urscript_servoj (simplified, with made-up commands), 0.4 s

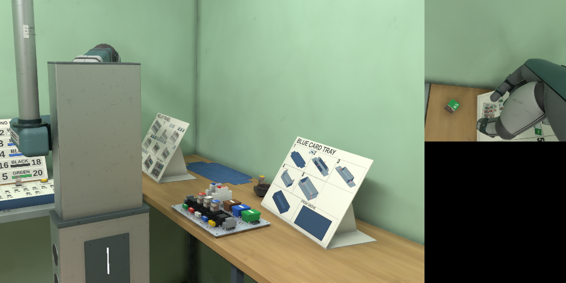R joints 31 70 48 28 7, 728 -376 210, 0 8 -100, 81 -59 -5, 19, tips 15 23 125, 15 70 125, 6 43 74. Torso joints 792. Base. Camera -1306 368 556, 83 -52 -19, -53 -85 2
servoj([0.5376, 1.2189, 0.8441, 0.4823, 0.1160])
rq_move(205)
set_thumb([0.015, 0.023, 0.125])
set_index([0.015, 0.070, 0.125])
set_middle([0.006, 0.043, 0.074])
set_torso([0.792])
set_base([0.000, 0.000, 0.0000])

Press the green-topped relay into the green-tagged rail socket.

servoj([0.5391, 1.2057, 0.8659, 0.4720, 0.1155])
set_index([0.016, 0.070, 0.126])
set_base([0.055, 0.000, -0.0002])
